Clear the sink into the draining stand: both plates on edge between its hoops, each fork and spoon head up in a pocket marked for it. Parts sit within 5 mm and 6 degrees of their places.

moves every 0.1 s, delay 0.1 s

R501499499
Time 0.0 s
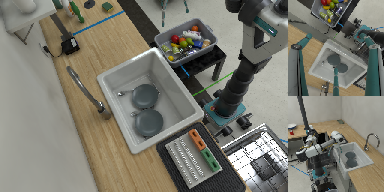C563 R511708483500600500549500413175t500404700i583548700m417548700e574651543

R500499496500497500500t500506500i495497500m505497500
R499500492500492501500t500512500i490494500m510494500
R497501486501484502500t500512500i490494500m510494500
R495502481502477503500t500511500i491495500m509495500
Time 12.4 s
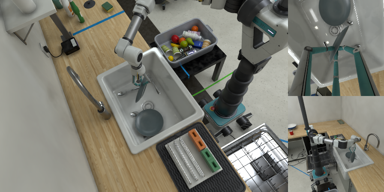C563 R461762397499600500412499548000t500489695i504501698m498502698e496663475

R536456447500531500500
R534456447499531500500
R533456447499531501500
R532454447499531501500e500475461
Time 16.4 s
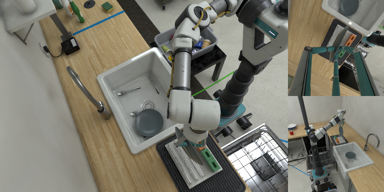C563 R516702291490599496589511543000t500489695i504501698m498502698e527633384

R502501493500502500500
R503505487500504500500
R504510481500505500500
R504513481500506501500
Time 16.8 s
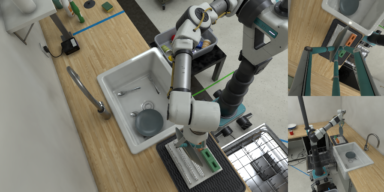C563 R516703289490599496590510542000t500489695i504501698m498502698e528634382

R505517487
R506520495
R508520502
R509518505
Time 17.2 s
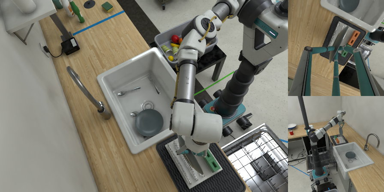C563 R518709284490599497592511537000t500489695i504501698m498502698e532639376

R511518506
R511518506
R510520505
R508522505e496506500
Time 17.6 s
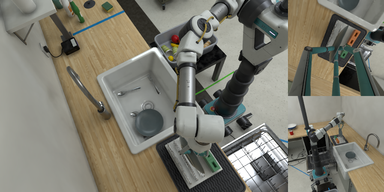C563 R521716285489599496592511537000t500489695i504501698m498502698e529641378

R506526503
R504528502
R502526501
R500521500
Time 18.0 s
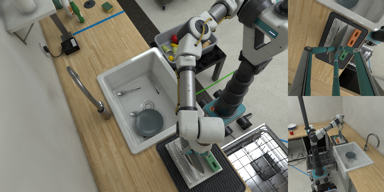C563 R522725286489599496592511537000t500489695i504501699m498502698e528643378

R497512498
R495506497
R496501497
R498499499
